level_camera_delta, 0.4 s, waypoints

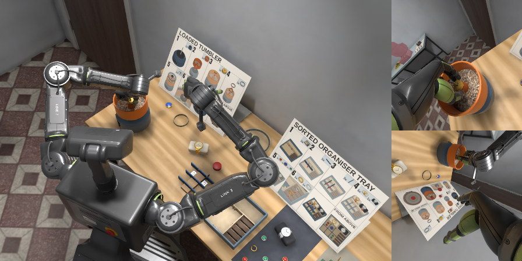R 23 1164 999, 52 55 65, -86 31 41, 96, tips 15 -12 123, 21 106 124, 4 106 125, -13 107 122, -28 104 102. L -285 1379 1131, -2 100 3, 70 4 -71, 30, tips 15 -25 124, 23 -69 125, 7 -69 125, -10 -40 66, -22 -39 60. Base. Camera 1522, -1 82 58, 100 1 0

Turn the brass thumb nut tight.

R500500500500500500500t500500500i500500500r500500500 L500500499499513500492t500494500i500503500m500504500r500500500l500500500 B500500500
